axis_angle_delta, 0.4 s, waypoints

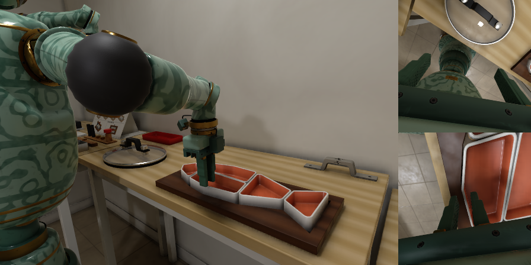R 184 -500 63, 0 -1 -100, 97 -24 0, 22. L 348 -18 331, 0 0 -100, 0 -100 0, 110. Base. Camera -314 -704 309, 89 39 -23, 39 -92 -7

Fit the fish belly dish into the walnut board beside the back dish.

right position: 1.1 1.1 8.2; rotation: -0.70 -0.71 -0.08 0.1; gripper: 6.2
left position: 0.0 0.0 0.0
base: 0.0 0.0 0.0
